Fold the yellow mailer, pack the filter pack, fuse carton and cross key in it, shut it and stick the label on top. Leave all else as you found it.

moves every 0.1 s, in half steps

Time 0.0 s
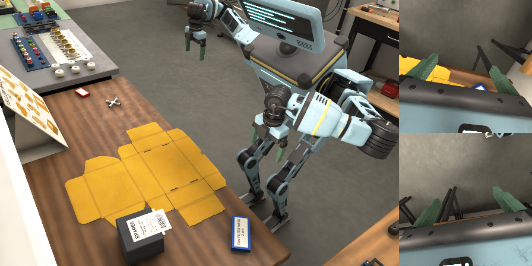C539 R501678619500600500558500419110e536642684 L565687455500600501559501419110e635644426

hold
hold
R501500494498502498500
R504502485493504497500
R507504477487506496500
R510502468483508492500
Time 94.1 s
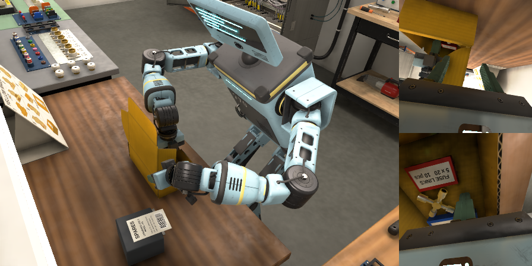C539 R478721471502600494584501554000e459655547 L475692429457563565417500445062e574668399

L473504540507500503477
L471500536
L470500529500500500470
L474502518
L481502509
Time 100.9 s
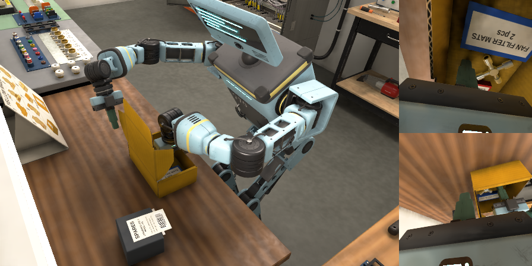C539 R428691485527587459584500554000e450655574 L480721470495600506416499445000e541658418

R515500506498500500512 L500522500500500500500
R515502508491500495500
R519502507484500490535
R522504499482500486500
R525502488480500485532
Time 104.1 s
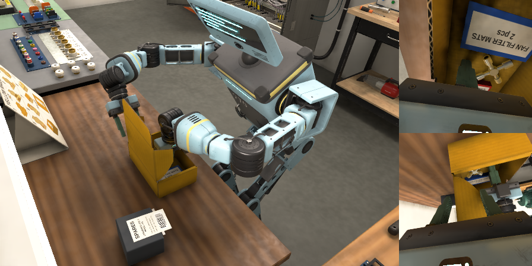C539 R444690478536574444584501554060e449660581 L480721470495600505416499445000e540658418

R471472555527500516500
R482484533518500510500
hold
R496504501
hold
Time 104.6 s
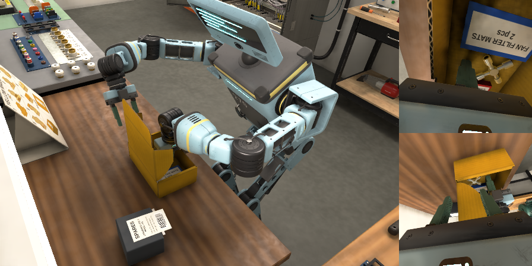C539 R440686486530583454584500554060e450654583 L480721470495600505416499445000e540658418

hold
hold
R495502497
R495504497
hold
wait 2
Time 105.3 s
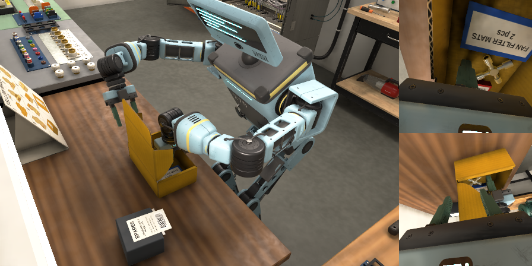C539 R440686486530583454584500554060e450654582 L480721470495600505416499445000e540658418

R493480497
R489454493502500500495
R484422490506498501500e507452467
R482400486508498501500e516436453
R490392473508498501500e523428432
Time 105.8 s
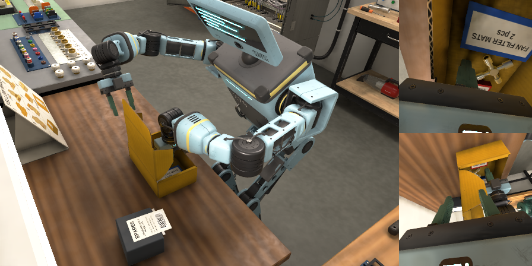C539 R437670484530585456584499555055e451645575 L480721470495600505416499445000e540658418

R502404455508500501477
R519436437506500501500
R534468428502500502481
R534492439
R524498456500500500478
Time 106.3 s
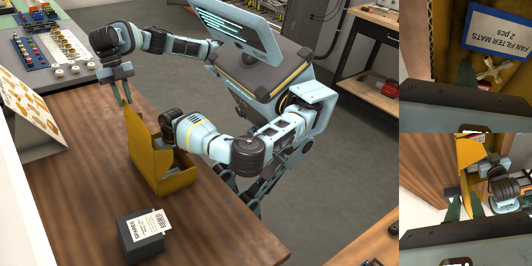C539 R444654469529587460584498555022e459635556 L480721470495600506416499445000e540658418

R509502479
hold
L500522500
R498504498498500502500
R495504495492500511500
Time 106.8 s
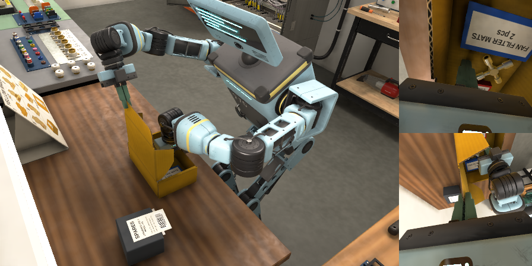C539 R445654467528587460584498554002e460635554 L480721470495600505416499445000e540658418

R489506492485500522500
R482510488475500536500e478500560
R478516485468500547500
R475526483461500556500
R475532483460500560500
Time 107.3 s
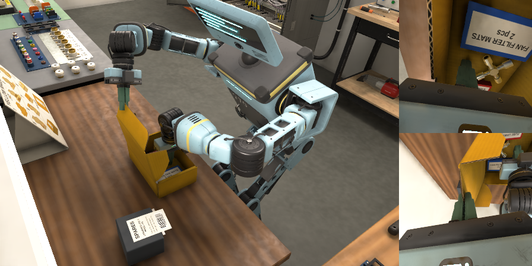C539 R441656464497580440577540550002e455636569 L480721470495600505416499445000e541658418

R482534488461500556500e484520569
R487534492467500549500e490514558
R489532493470500545500e492520542
R489532493472500542500e490534532
R491532495473498540500e489550522
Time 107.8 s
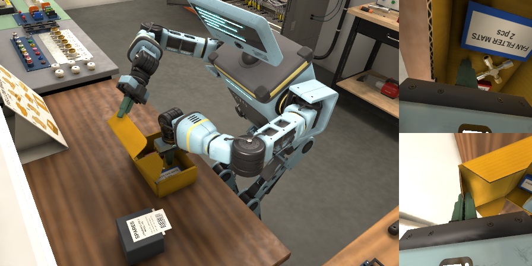C539 R438663462465548419545584530002e451642583 L480721470495600505416499445000e541658418

R492528497475498536500e488576516 Le500510500
R494524499476498534500
R496516501482498527500
R503502504496498503500
R507486507511498480500
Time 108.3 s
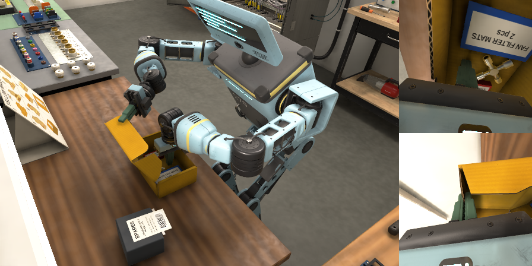C539 R439667463457525413523596516002e449656586 L480721470495600505416499445000e541658418

R516476512520498467500
R520472515525500460500
R520472515528500456500e508452489
R518476514528500456500
R509488509516500473500
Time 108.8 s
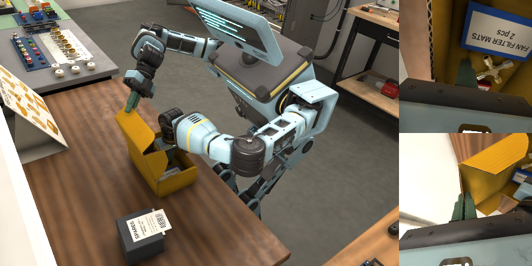C539 R445659467473558423555575537002e452640584 L480721470495600506416499445000e541658418

R500498502505500491500
hold
hold
R499502504500500500510
R501498510500500500528
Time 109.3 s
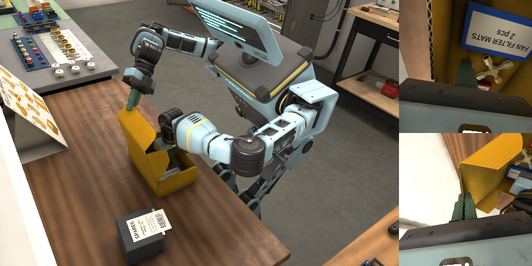C539 R446658467475560425558572538002e452639584 L480721470495600506416499445000e541658418

R498492527502500498500
R490484544503500493523 L500520500
R473484564508504485500 L502502500496500503500
R458490575511510476494e505496552 L502476502493500509500
R462510562515528462500e504494532 L505432503488500516500
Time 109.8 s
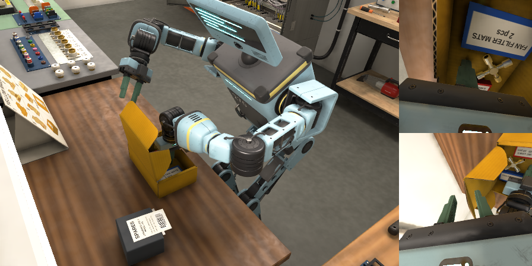C539 R441655481479567429567563539037e452639594 L480719470493600503416495445000e541657418

R476532544517546449490e502492502 L507392503483498521500
R484544531518554443500e500494488 L509380505483498521500
R484548529518556443494 L507382505484498516515
R484546527518556443500 L507380505489498508500
R486546528518554443494 L509380507494500501527e508434517
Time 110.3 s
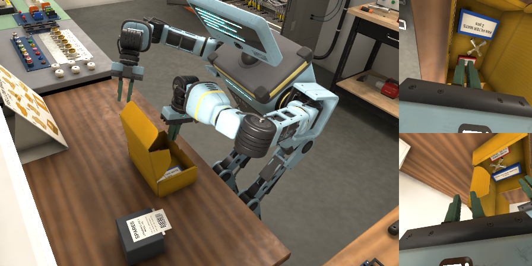C539 R436665491489585449599515503021e452638592 L482688471477597489420475446013e543638419

R486546528518554443500 L509382507e511436519
R488544526518554445495 L507384507498500500511e510436525
R489542524518554445500 L501390504496498499500
R487542524518556443497 L492396497496498499506
R487542524518554443500e497520492 L464420487
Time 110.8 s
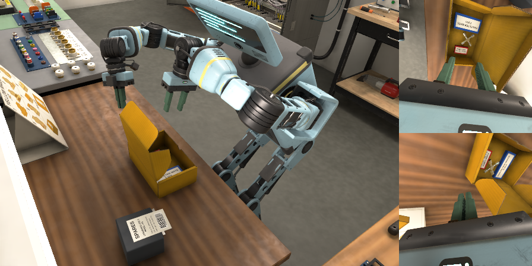C539 R432677498514592463582468452003e451643589 L483657472478597486420474447044e545622426

R488542518516552445500e494524489 L436440475500500500505
R490546497511544448500e494534483 L410460464
R490554473501536451500e494542471 L397474456500500500505
R490566447490522461500 L398494452
R494566426481510468500 L406500449
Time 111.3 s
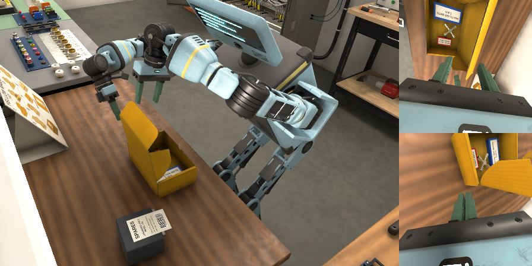C539 R429691494541580457538442428003e450653582 L460646462479597487419475446054e536620439

R503566411480504473500 L423506454
R515564405481504477500 L444510463
R537556404486504484500 L469508478
R555544405491504493495e516532441 L489504492498500502503
R554530422494502499500e514516456
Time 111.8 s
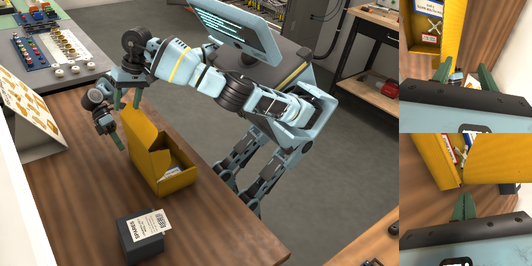C539 R436707469553565445523427436000e453668561 L447647455478597486419474447056e529623449

R539522446
R520512471 L498500500
hold
hold
hold
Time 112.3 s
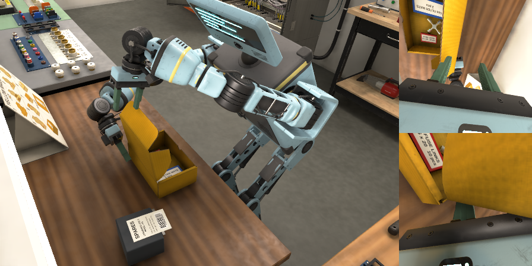C539 R442710462553564444523426437000e455670557 L447647455478597486420474447057e529623449

R500500500
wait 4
R502498502
hold
hold
hold
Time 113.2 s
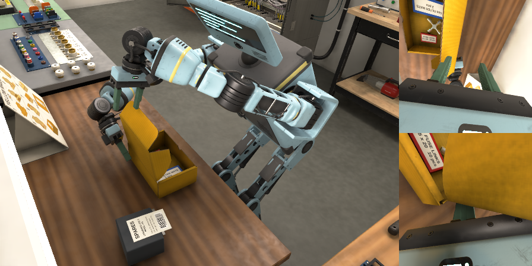C539 R442710462553564444523426437000e455670557 L447647455478597486420474447057e529623449

L496526499
R500500500500500498500 L498550500500500498500e501518478
R502502502 L529554518503500493500e514514456
R507500505 L562542540507500491500e526508442
R511498507 L567534543505500493500
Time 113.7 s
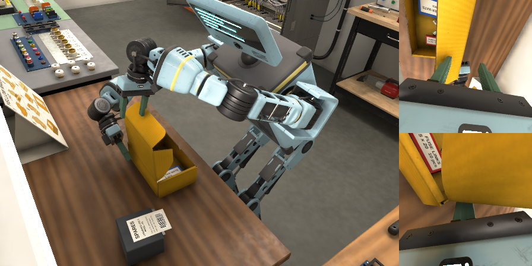C539 R443710462553563444522426437000e455670558 L453657459481598488419478446057e532626440

R511500507 L555530535503500493500
R511500507 L544528528503500493500
R509502509 L542532526503500495500
R507500505 L549546531503500495500
L551562533505502493500e512522470
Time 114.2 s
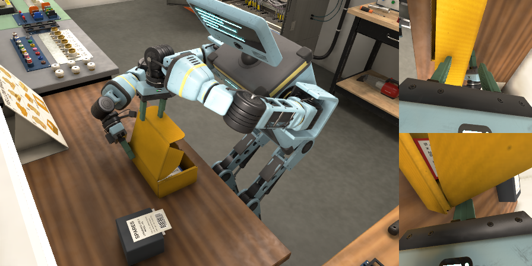C539 R445710464553563444522426437000e453670562 L467666468486599491418483445057e536630431

L542572526
L529572518502500498503
L515568508
L504562501500500498503
L495556497
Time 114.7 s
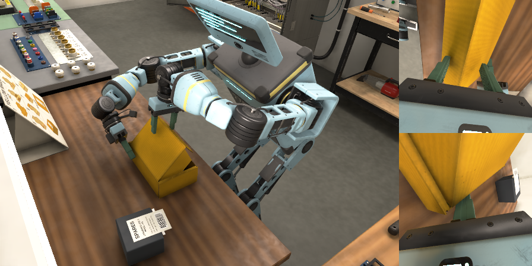C539 R446710464553563444522426437000e453670562 L474682473488599493417486445064e537638426

L493554495498500502505
L491546493497500505500e499512496
L493538495495500507505e501508496
L493530495493500509500
L495528497493500511500
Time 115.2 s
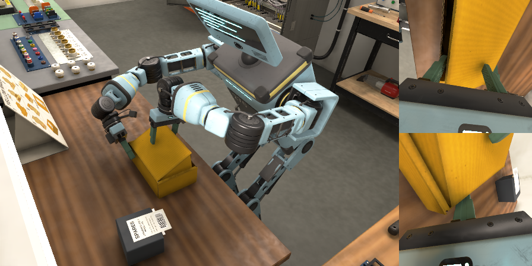C539 R445710464553563444522425437000e453670562 L474695472486599491418483446075e537642424

L500522500493500511500
L507516503495500509513
L516512510501500496500
L524508515510498484508
L527512518515500478500
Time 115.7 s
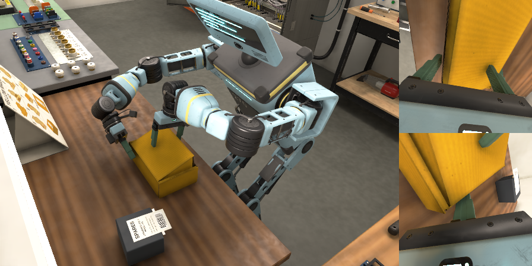C539 R446710464553563444522426437000e453670562 L477698474484598490418481446095e537644423

L520514513515500476500
L514516510511500480500
L509516507506500487500
L505518503
L500518500502500498503
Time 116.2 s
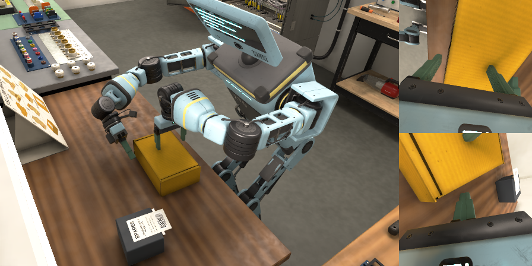C539 R446710464553563444522426437000e453670562 L481702477499600499417499445096e536648424

L500512500
hold
hold
hold
hold
R496496513500506500500 L498486500e498486502
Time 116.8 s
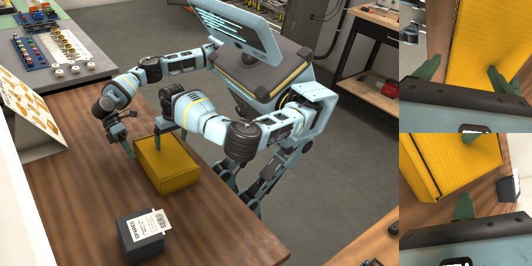C539 R446710464553563444522426437000e453670562 L481703477498600499417498445099e536648423

R490490530500510500500 L499462494502500498493
R469474555 L502438473497500507500
R456460573500502502500e488476560 L507430447490502516486
R454454585503500504500e489466566 L512442411484504527500
R464452590507498507500e491460566 L515458389479506537488
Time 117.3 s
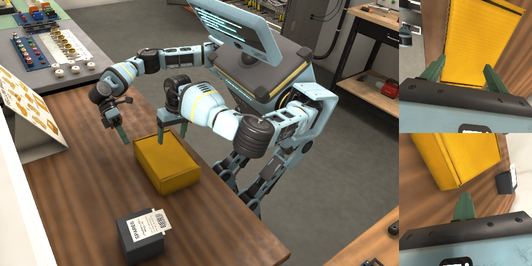C539 R437702480549564442520426436000e450665578 L483689466487599493417485447081e545640417

R481450594517496520500 L519466376477506540500
R499446595527494531500 L519468378477504540489
R508444596531492534500 L519480378477504540500e611514442
R507446594531494532500 L519494378478506542489e618526449
R506458572524496525500 L519508378478506542500e623540456
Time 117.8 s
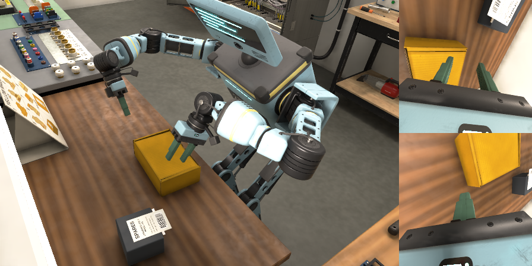C539 R436687506533586460539449423000e451649596 L488683432451583474428444458047e575642400

R504472546517496518500 L520520382477504540488
R501488522 L518526382477504540500
R499496508 L518524386477506540496
R500500502502500500500 L516518411482504531500
L512512440487502522500
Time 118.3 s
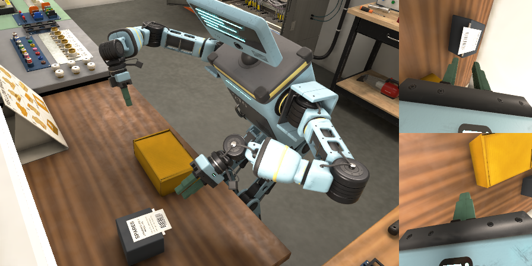C539 R437683512527591467544458420000e452645600 L493688403425555463451416475030e605656395

L506506469
hold
hold
hold
L493514497
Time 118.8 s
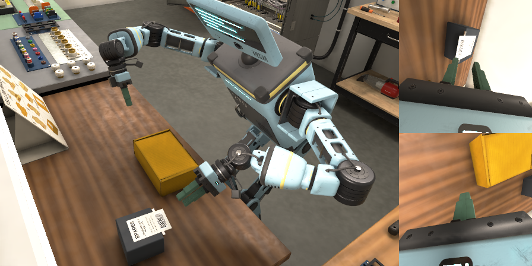C539 R437683512527591467544459420000e452645600 L494689399422550462455413478030e609658395

L487532494
L478554489500502500500e478514499
L472566486e471516498
L467548482e467514499
R500502500 L465520483e467506499
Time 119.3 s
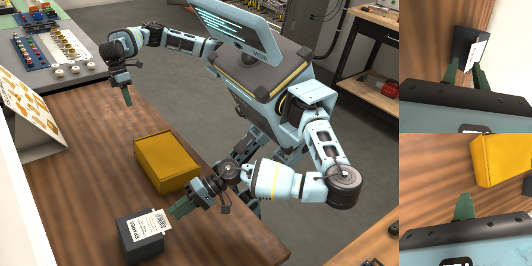C539 R437683512527591467544459420000e452645600 L487702395422550462455413478030e603662395

L463502483
L467504484500500500495
L479496491
L492494497500500500495
L498492500498500500495
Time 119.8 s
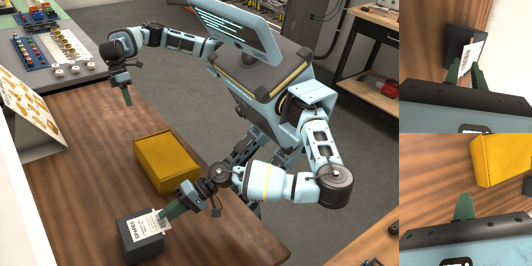C539 R437684512527591467544459420000e452645600 L481701392422550462455413478020e597661394

hold
L500500500500500500495
hold
L500500500500500500495
hold
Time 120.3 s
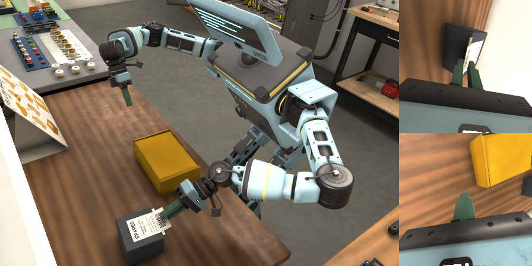C539 R437684512527591467544459420000e452645600 L481701392422550462455413479010e597661394

L500500500500500500497
hold
L502500500500500500497
hold
L504512501
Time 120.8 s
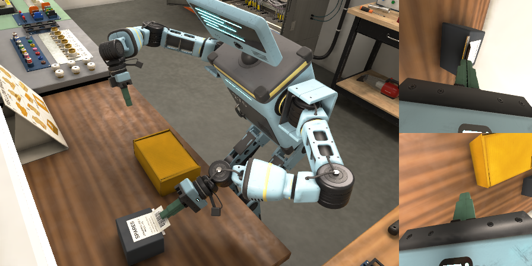C539 R437684512527591467544459420000e452645600 L481700392421548462456412479000e597661394

hold
hold
L502500500
L498486498
L491462495
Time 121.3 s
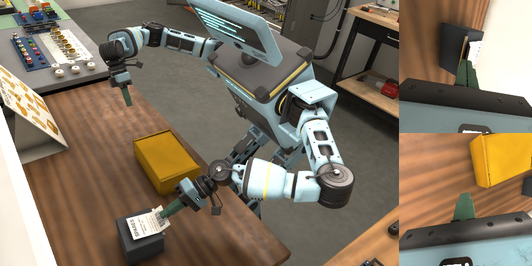C539 R437684512527591467544459420000e452645600 L480698392422550462455413479000e597661394

L487444494
L485438494
L485434494502500498500e488464502
L491428495505500491500
L498424498508500485500
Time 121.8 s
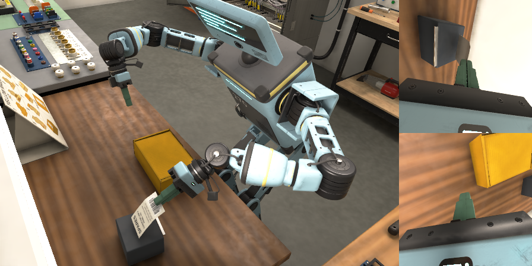C539 R437684512527591467544459420000e452645600 L477680390424554464452416476000e594652395

L500436500508500483500
L500454502506500485500
L502476500
hold
L500500500
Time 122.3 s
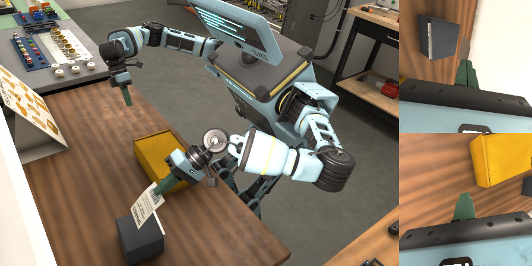C539 R437684512527591467544459420000e452645600 L477671390429561466445421474000e591646396

hold
hold
hold
B496498504
B486492518
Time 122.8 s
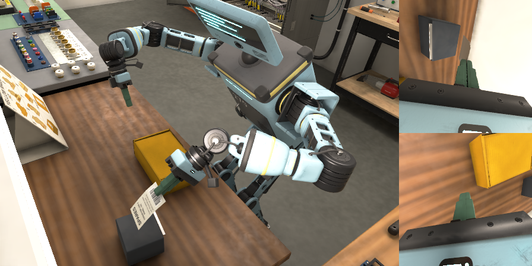C539 R437684511527591468544459420000e452645600 L479672390429561465445421473000e592646396

B473483535
R505496505 B462476549
B456472556
B458473554
B466479544
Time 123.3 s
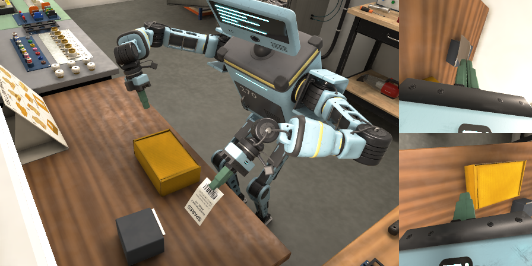C539 R456683508532591473558459430000e453645597 L519671397436561452451421464000e626646421

B479487528
hold
hold
hold
hold
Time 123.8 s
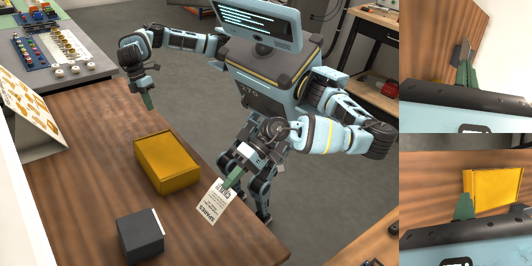C539 R458684507533591474560459432000e453645596 L525672398438561451452421462000e635646429

hold
hold
hold
R497502492495488505500 L490504518498500502500
R494502485490474512500 L479506539497502505500
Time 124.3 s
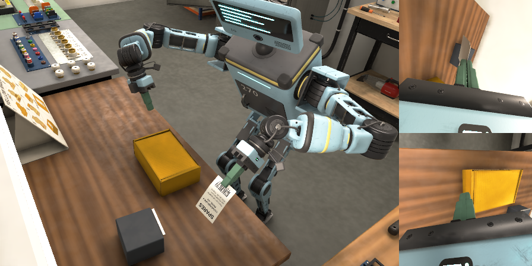C539 R458684506532591474566458437000e453645596 L524672401437560450453420463000e635646429

R488502475484456518500 L463508566493504509500
R485504466477442525500 L450512588492504513500
R482506462474436528500e504504469 L444514601492506513500e447504495
R482504460474434530500e504502469 L444514603490506514500e435504499
R482502460474434530500e504504469 L444514605490506516500e427510500
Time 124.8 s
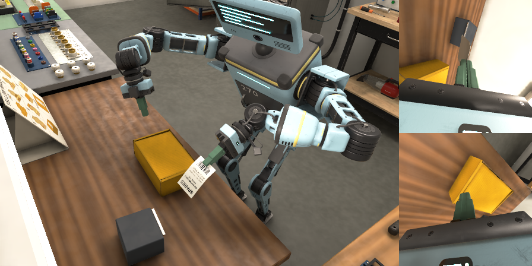C539 R454685497525592471595471491000e454647588 L510675425429548449461412472000e623648428

R484504460474432530500 L444516605492506515500
R484504460474434528500 L444512601492504515500
R484504462473438526500 L444514601490504514500
R488502469479450523500 L444512605490506514500e402514524
R491502481486466516500 L446514605490506514500e398516535
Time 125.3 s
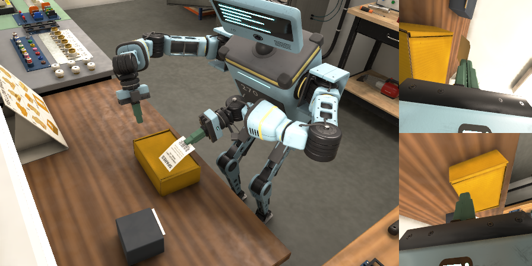C539 R450685487521591465588498547000e455650581 L494679453421534449472406481000e598653431

R497500490493482507500 L446514603490506514500e402522538
L447514596492506513500e404524548
L458510577493504511500
L475506550495502507500
L489502524
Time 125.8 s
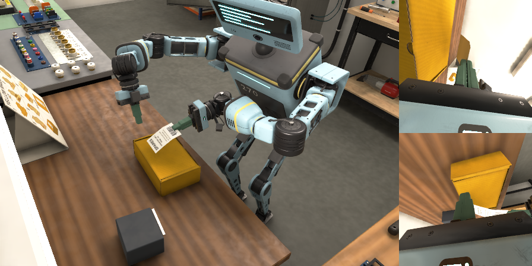C539 R450685487521591464586500551000e455650580 L484682473417523450480403488000e577658441

hold
L500500500
hold
L500502500
L500510500
R502502498 L500520500500500502500
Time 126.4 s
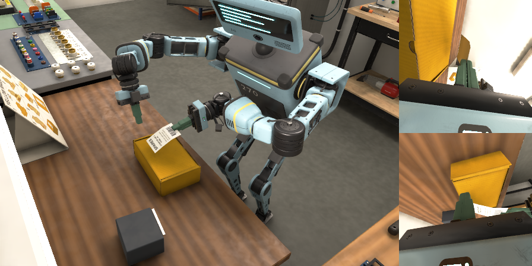C539 R450685486521591464586500551000e455650580 L483683474417523450480403488000e576659442

R506506487 L500536498500502502500
R514512470 L500546498e502524500
R527520448 L500546500e498522502
R535528430500502502500 L500540502e497522505
R538532424 L502536502e498520502
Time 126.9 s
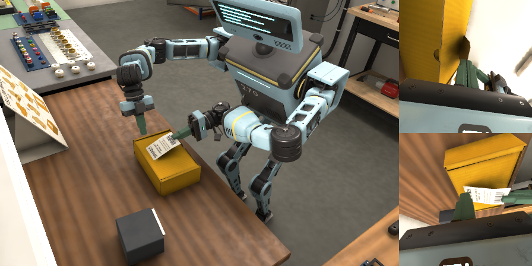C539 R456690474520591464586501550000e458651570 L483694474416522450481403488000e576665442

R536532428 L504532501
R527538450e522510453 L504524501
R514540472 L502514500
R505542489 L500506500
R502542498 L500504500500500500509
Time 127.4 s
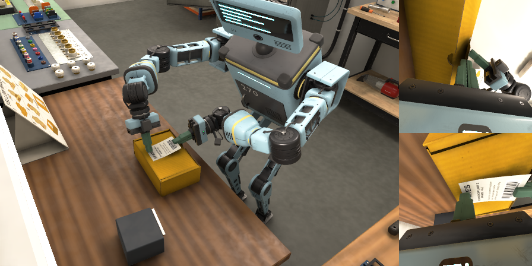C539 R461701464520591464586501550000e463655559 L484699474416522450481402489000e576668443

R500524500
hold
hold
L502500502
L505498503
